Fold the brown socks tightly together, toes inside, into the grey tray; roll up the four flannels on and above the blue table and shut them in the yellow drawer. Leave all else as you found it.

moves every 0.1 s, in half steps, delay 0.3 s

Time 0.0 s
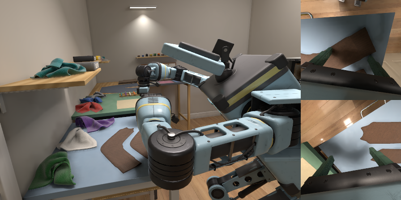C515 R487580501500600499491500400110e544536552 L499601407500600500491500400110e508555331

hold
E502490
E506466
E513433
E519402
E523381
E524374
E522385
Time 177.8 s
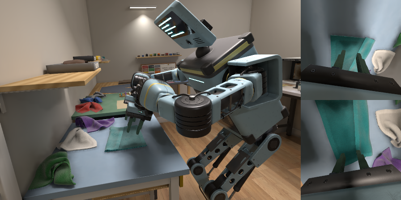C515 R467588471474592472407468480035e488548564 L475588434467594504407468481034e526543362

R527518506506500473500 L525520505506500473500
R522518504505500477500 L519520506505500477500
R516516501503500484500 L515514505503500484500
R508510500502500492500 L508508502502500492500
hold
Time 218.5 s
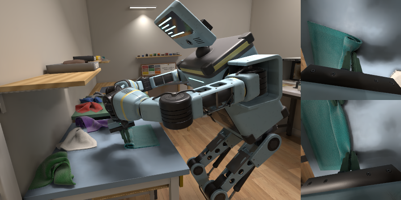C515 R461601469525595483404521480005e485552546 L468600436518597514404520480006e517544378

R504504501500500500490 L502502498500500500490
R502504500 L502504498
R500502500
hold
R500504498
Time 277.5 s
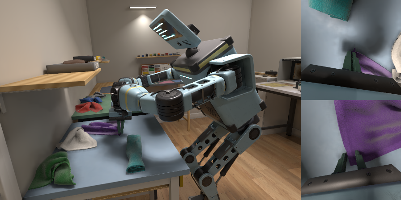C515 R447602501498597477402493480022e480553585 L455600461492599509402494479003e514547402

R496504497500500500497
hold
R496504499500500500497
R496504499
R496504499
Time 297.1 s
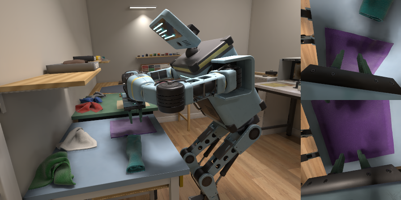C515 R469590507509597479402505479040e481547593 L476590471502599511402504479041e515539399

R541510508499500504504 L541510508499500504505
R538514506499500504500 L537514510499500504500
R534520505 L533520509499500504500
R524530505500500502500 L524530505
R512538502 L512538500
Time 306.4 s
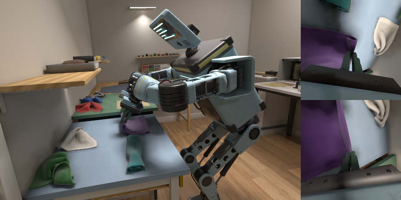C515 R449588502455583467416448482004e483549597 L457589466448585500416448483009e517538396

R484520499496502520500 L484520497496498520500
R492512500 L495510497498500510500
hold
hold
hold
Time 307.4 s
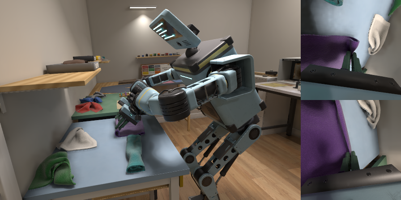C515 R442595501439570464429431485004e485557598 L449595465431572497429432485007e518546397

R531458506505500475500 L531456508505500475500
R531458506505500476500 L531458506504500478500
R531458506504500480500 L531458506504500480500
R533460507504500482500 L533458507504500482500
R535460507506500483500 L533460507504500482500
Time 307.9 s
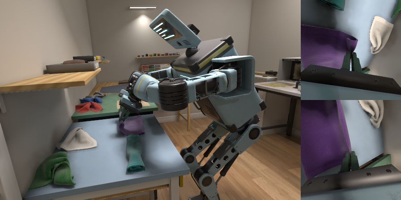C515 R450583503456584468416449482004e482546597 L457583467449586500416449482006e517535396

R538460506506500481500 L535462507504500482500
R538462506504500480500 L537462508502500482500
R539464508504502482500 L539462508502500482500
R541466508504500482500 L541466508504500482500
R543468509504500482500 L543468509504500482500e502476498
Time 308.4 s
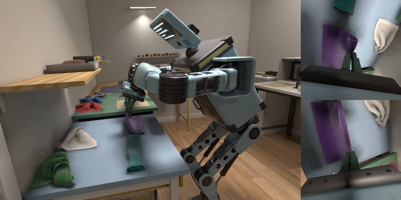C515 R459573504469591471409463481004e481540596 L466573468462593503409463481006e517530396

R543470509503500484500 L543468509503500484500
R545470509503500484500 L545470509503500484500
R547472510503500484500 L547472512503500484500
R547474510503500484500 L547474510503500486500
R549480510503500484500 L549480510503500486490
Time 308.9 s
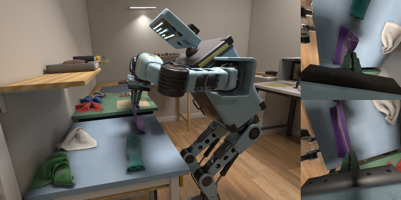C515 R471563507485595474404479480004e480534595 L479563471479597506404480480006e517523396

R553486509503500486500 L553488511503500486500
R555494511502500488500 L555492511503500486500
R553498511502500490500e501492504 L555498511502500488500
R551500510502500490500 L553502511502500492500e503494496
R553502511502500492500 L553502511501500494500
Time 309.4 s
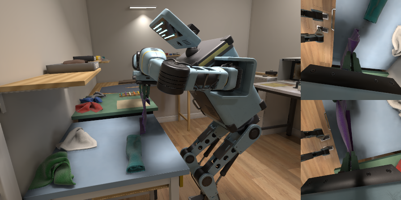C515 R485558510497597477402492479004e480532595 L493558474491599509402493480005e517521397

R555502511501500494500 L553500511501500494500
R553504511501500494500 L552502513501500494500
R551504510501500494500 L552502513501500494500
R553504511 L551504512
R553504509 L551504510
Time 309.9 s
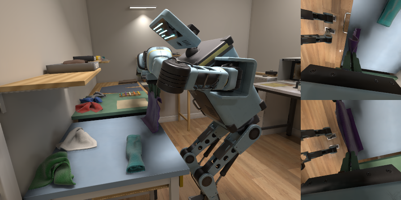C515 R498558513502597478402497480004e480531596 L506559477496599510402498479005e517520396

R551506509 L551506510
R545510509 L547512510
R524522505 L525522505
R498532500 L498532500
R473528494 L471528494
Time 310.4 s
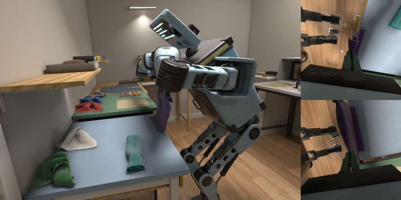C515 R513560515504598478402499480004e480530595 L520560480497599510402499479005e516519398

R455516491e505512513 L455516491e507512487
R449512491e505508513 L449512488
R449514491500500502500 L449512488500500502500
R449514490499500506500 L449514490499500506500
R449514490498500510500 L447516489498500510500
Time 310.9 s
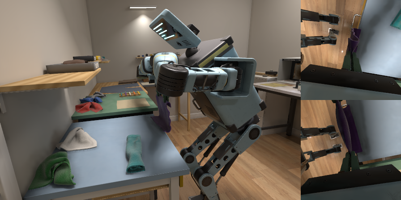C515 R506566514504598478402500480004e480535597 L513566478498599510402500479005e517524397

R449516490498500512500 L449516490498500512500
R447516489498500512500 L449516490498500512500
R447516489498500512500 L447518489498500512500
R449518491498500512500 L448518487497500514500
R449518491498500512500 L449518488497500514500e503502496
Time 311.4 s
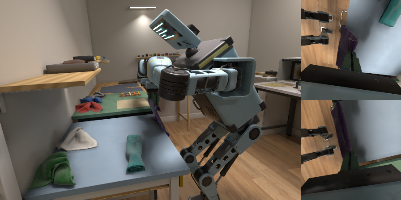C515 R494570512497597477402492479004e481538598 L501570476491599509402493480005e517527396

R449518490497500514500 L449518490497500514500
R449518490496502518500 L449518490497500516500
R449520490496500520500 L449520490496500518500
R449520490496500520500 L449520490496498520500
R449520491496500518500e502506500 L449522490496500520500
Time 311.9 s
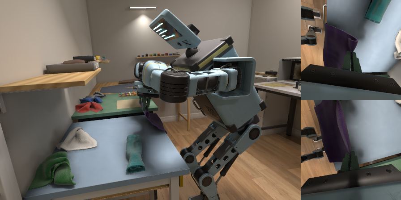C515 R479575509486596474404480480004e481540598 L487575473479598506404481480005e518529395

R449522490496500518500e502506502 L449522490496500520500
R451522490496500520500 L451522488496500520500
R451524490496500520500 L451522490496500520500
R451524490496500522500 L451524488496500522500
R451524490495500524500 L451526490495500524500
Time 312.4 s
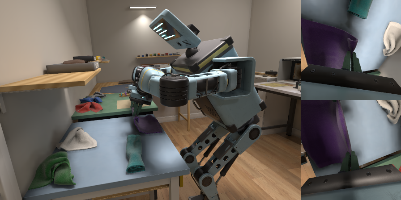C515 R464582505468590471409462481004e482544598 L471582470461592502409462481005e517533395

R453524490495500525500 L453524490495500525500e500514502
R453526492494500527500 L453524488495500525500e500514502
R451524492494500527500 L453526488495500525500e499518504
R451524492495500525500 L451526490495500525500
R451520490495500525500 L451520490495500525500
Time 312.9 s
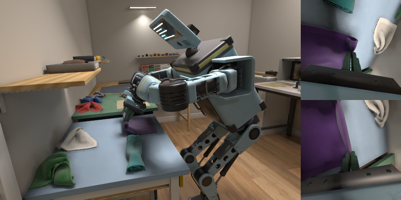C515 R451589503450580467420443483004e483550598 L458589467442582498419443483005e517538396

R461514492496500520500 L461514492496500522500
R472508496497500514500 L473508492497500516500
R484504499 L487504495
R496502499499500504500 L496502499
hold
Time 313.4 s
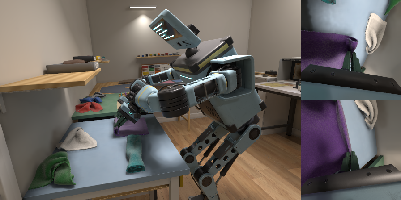C515 R440594500436568464432429485004e484554597 L447594465428569496432428486005e517542397

R500500502
hold
R502500502 L502500500
R506502501 L506502501
R512506502500502500500 L512504502
R518508504 L518508504500498502500
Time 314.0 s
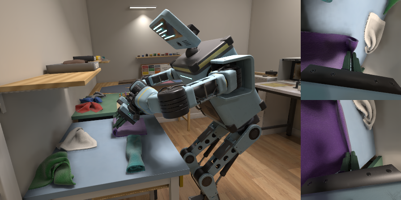C515 R439594500435567463433427486004e484555598 L446594464427568496433427486005e517543397

R522508504 L522508504
R524508505 L524506505
R524506505e503500507 L524506505
R524506505500500502500 L524508505
R524508505 L524508505
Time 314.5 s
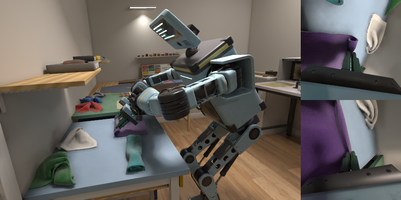C515 R443596501435567464433427486004e485557598 L450596465427568495433427486005e517545397

R524510505500500498500 L524510505
R520510504 L520510504500500498500
R516508503500500498500 L516508503
R510504502 L510506502
R504502501
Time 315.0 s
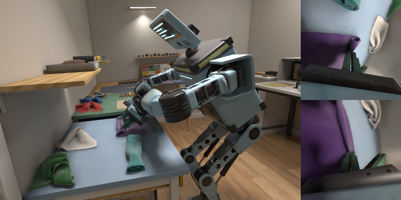C515 R449598502435567464433427486004e486558600 L456598467427568495433427486005e518547396

hold
hold
hold
R504500501 L504500501500500498500
R508502500500500500510 L508500502501502496510e500492498
R506502499500500500504 L508500502500502498503e500492498
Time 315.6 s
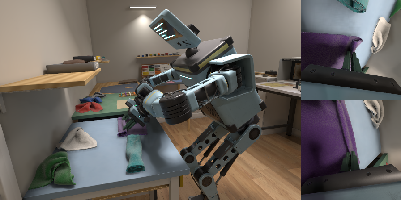C515 R451599503436567464432428486004e487559600 L459599467427568495433427486005e519548396

R502500500500498500503 L504500501
R502500500 L500498500500500500504
R502496500 L502494500500500500506
R510494502 L510494502
R516492503498502498504 L516492503
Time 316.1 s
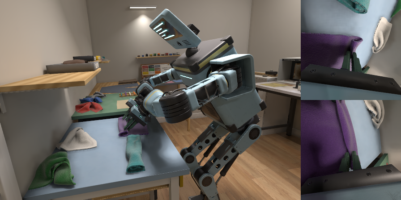C515 R453599503436568464432428485011e487559601 L460599467428570496432428486011e519547396

R518488504500502492500 L518488504501498494500
R516484503503500486500 L516484503503498486505
R510478502504500482500 L512478502504500480500
R508476502504500478506 L508476502504500478503
R506478501505500476500 L504478501505500476500
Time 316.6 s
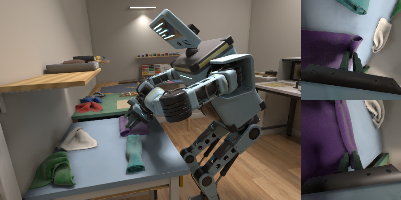C515 R456597504439570464429431486015e487558601 L463596468430572496429431485018e519546396

R502480500506500473500 L502480500506500473500
R496484497506500471500 L496484499506500471500
R491488494506500469504 L490486500506500469504e493478505
R485490493506500471500 L484490501506500471500e490480510
R481490494506500473500e486478477 L480492500506500473500e489486514
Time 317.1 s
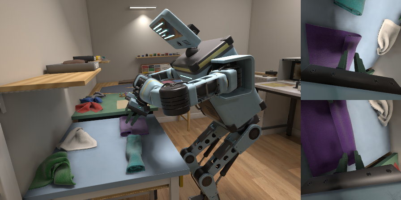C515 R457591504456584468416449483021e484552599 L465591468449586500416449482021e518540395

R481494494506498473500 L480494500508500473500
R481496494506500473500 L480496500508500473503
R483498492506500471500 L480500498506502471500
R483500494506500469503 L480502498506500469500
R482504496506500469500 L484504499506500471500
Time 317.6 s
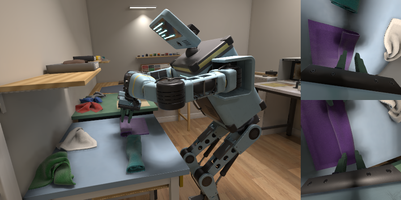C515 R453588502480594473405474480025e481546593 L460588468473596505405475480028e515536399

R482506496506500471500 L484506497506500471500
R484508497506500471500 L485508495506500469500
R484508497506500471500 L485510495506500471500
R486508497505500476500 L486508497505500476500
R492506498504500482500 L490508498504500482500
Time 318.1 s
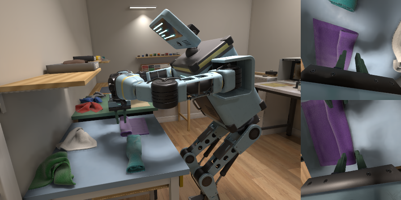C515 R448589501511597479402507480028e477545580 L455589468506599512402508480028e509538409

R496504499
hold
hold
hold
R505502503 L506500499
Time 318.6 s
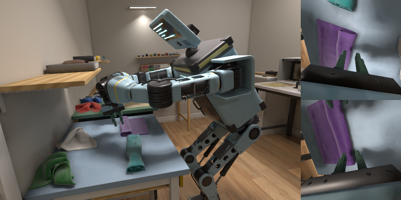C515 R446591500524595482404521480028e477545573 L453591467519597515404522480028e507539416

R511502504500500502503 L512500500499500504503
R518502504499500506500 L520502500499500506500
R524502505498500508500 L526502501498500508503e512496470
R525504505500500508500 L528504502498500508500
R525506505500500510504 L528504502498500510500
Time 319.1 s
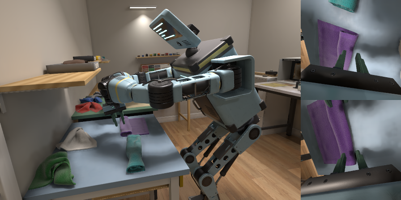C515 R447591501523596481404519480031e477546575 L455591467517598514404519480031e507539414

R524508503498500510500 L528510502496500509500
R522510504498500510503 L526510501496500511505
R518516504498500512500 L522514501498500512500
R516520503497500514500 L518520502497500514500
R512524502498500510500 L512526500498500510500
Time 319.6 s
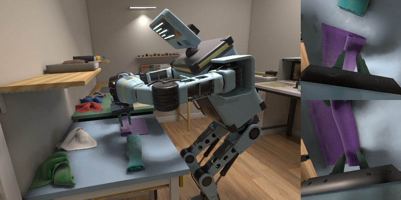C515 R454592502514597480403510480038e478547582 L462592468508599512403510480038e511539406

R506526501499500506500 L506528501499500506500
R502524500499500504500 L502524500499500504500
R500516500 L502518500
R500508502
L500502500
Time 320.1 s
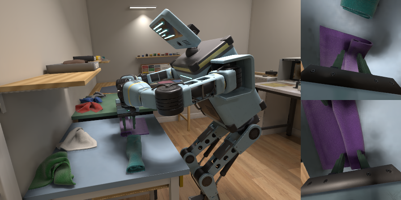C515 R457598503505598479402501480038e480550587 L466599468499600510402501480038e514542401

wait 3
R500502500 L500502500
hold
R500504498 L500504500
hold
hold
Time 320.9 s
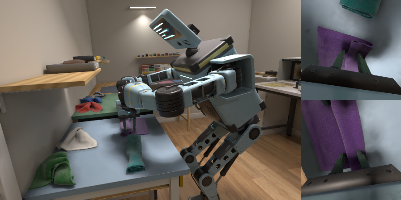C515 R457600503505598478402500480038e480551588 L466600468498599510402500480038e514543401

R500502500500500500494 L498502500500500500494
R496502499 L496502499
R494502499500500500493 L496502499500500500493
R494502499 L496502499
R496504499500500500490 L494502499500500500490
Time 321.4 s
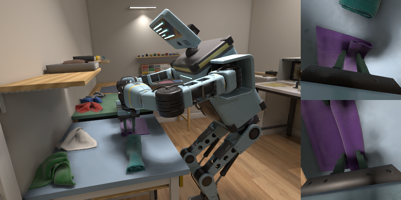C515 R457600503505598478402500480032e480552587 L466601468498599510402500480032e514543401

R494502499500500500490 L494502499500500500490
R494502499500500500495 L494502499500500500496
R494502499 L494502499
R494504499500500500494 L494502499500498500494
R494502499500500500494 L494502499500498500494
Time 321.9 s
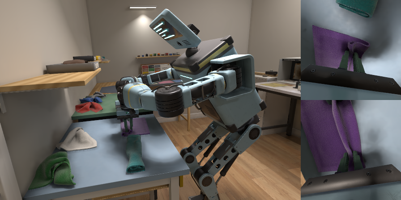C515 R456600502505598478402500480012e480552587 L465601468498599510402500480013e514543402

R494504499 L494506499
R492504498 L494504499
L494504499
hold
R498504502 L498502500
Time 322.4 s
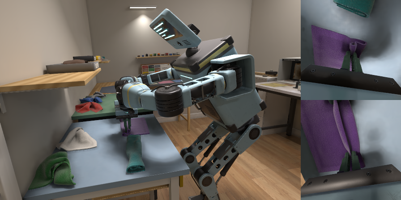C515 R454600502505597478402500480008e480551586 L463600467498599510402500479007e514543402

hold
hold
R498504500
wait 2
R496498501 L498498500
R494492501 L494492499
R490484498 L488484498500502500500
R486480497 L484480497
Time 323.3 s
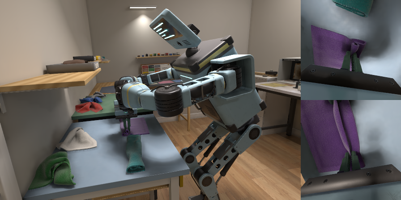C515 R454600502505597478402500480007e480551586 L463600467498599510402500479007e514543403

R480480496500500502500 L480480496500500502500
R475484495499500504500 L476484495499500504500
R473488494499500504500 L473488494499500504500
R473492494499500506500 L471492494499500506500
R469496494498500512500 L469496494498500512500
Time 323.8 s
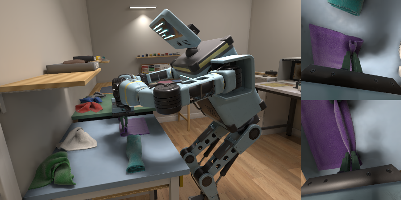C515 R450595501504598478402499480007e479549584 L459596466497599510402499480007e513541404

R467500493496500520500 L469500494496500520500
R475502495495500524500 L476502495495500524500
R484504499495500524500 L484502497495500524500
R494502499495500524500 L492502498495500524500
R500502500495500524500 L500504500497500524500
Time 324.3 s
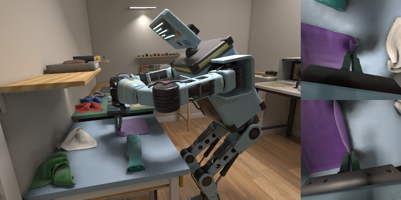C515 R442594499493597476403488480007e478547583 L451594465486599507403487480007e512540405

R506502501495500524500 L506504501497500524500
R508504502495500524500 L508502502495500524500e509498484
R509504504495500524500 L510502502493500523500
R511504504495500524500 L512504500495500524500
R514504503495500524500 L514506503495500524500
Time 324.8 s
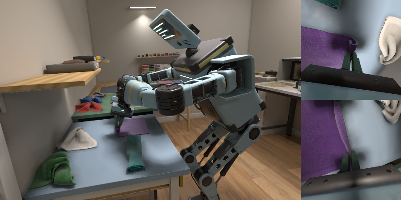C515 R442595499472592472408465481007e480549588 L450595465464593504408465481007e515541400

R514506501495500524500 L514506503496500522500
R516508503495500524500 L516508503496500522490
R518510504496500522500 L518510504496500522500
R516510503497500516500 L518510504496500518500
R512506502498500510500 L512508502498500512500
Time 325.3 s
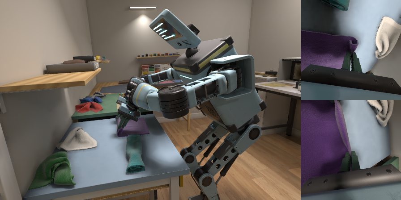C515 R445596500452581467418445483007e483553594 L453596465445583500418445483006e517543397

R508504502499500506500
R502502500
hold
L502500500
hold
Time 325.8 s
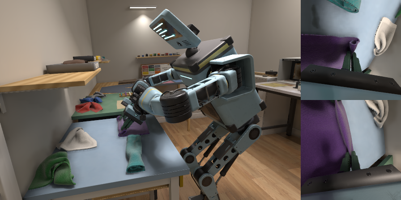C515 R448598501443575466425436484007e485557597 L456598466435576498425436485005e519546395

L500500500
L500500500
R506500501 L506500501500498502500
R510502500 L510502502500498502510
R508502500500500498500 L508502502500500500503
R504500501500500498503 L502500498500500498500
